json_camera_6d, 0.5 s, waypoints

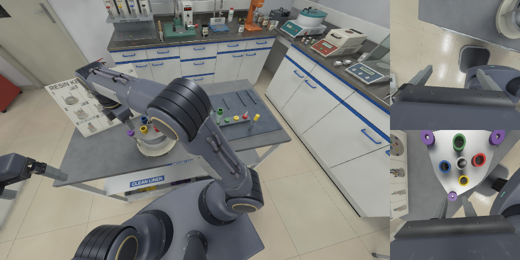R -286 -24 557, 0 57 82, 78 51 -35, 36. L -427 149 350, 0 57 82, 93 -31 22, 110. Base. Head -22 55. Camera 659, 0 -57 -82
{"right": {"position": [-0.286, -0.024, 0.557], "rotation": [0.623, -0.642, 0.448, 0.782, 0.512, -0.354], "gripper": 0.036}, "left": {"position": [-0.427, 0.149, 0.350], "rotation": [-0.374, -0.759, 0.532, 0.927, -0.306, 0.215], "gripper": 0.110}, "base": [0.000, 0.000, 0.000], "head": [-0.384, 0.960]}

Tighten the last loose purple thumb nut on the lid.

{"right": {"position": [-0.195, -0.056, 0.544], "rotation": [0.077, -0.818, 0.570, 0.997, 0.066, -0.039], "gripper": 0.036}, "left": {"position": [-0.427, 0.149, 0.351], "rotation": [-0.374, -0.759, 0.533, 0.927, -0.306, 0.216], "gripper": 0.110}, "base": [0.000, 0.000, 0.000], "head": [-0.384, 0.960]}
